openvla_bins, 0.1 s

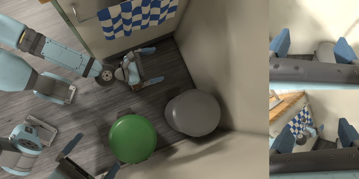R -83 140 480, 62 -77 17, 78 62 0, 94. L 71 -85 754, 95 -23 19, 25 96 -12, 94. Camera 1504, -1 -13 -99

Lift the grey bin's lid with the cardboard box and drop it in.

128 128 128 128 128 128 255 129 127 132 126 124 127 255
